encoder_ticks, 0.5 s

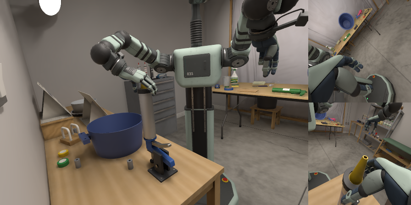R joints 127 32 28 72 -10 -81 -58, 495 -185 338, -50 10 -86, 19 98 0, 79, tips 12 -7 104, 18 86 105, 3 85 105, -11 85 102. L joints 133 3 1 63 -56 -114 -150, 489 225 376, -1 -1 -100, 87 -49 0, 46, tips 13 -10 104, 20 -69 105, 5 -68 105, -8 -34 56. Torso joints 762. Base. Camera 1052 32 433, -92 -30 -24, -29 95 -10
3494,2407,2367,2872,1937,1128,1386,79,12,-7,104,18,86,105,3,85,105,-11,85,102,3560,2077,2062,2762,1408,752,339,46,13,-10,104,20,-69,105,5,-68,105,-8,-34,56,762,0,0,2048

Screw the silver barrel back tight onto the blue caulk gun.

3494,2407,2367,2871,1937,1126,1387,69,12,-1,104,18,80,105,3,80,105,-11,81,102,3560,2078,2063,2761,1409,752,338,46,12,-10,104,20,-69,105,5,-68,105,-8,-34,55,762,0,0,2048
